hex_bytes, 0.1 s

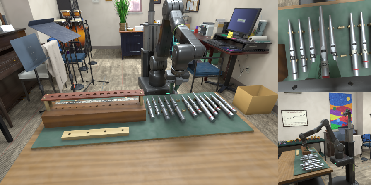R 181 395 743, -2 96 29, 100 -1 9, 14. Base. Camera 541, 0 48 88, 100 0 0

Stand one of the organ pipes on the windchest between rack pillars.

8247437217F675C80DEE5800800800
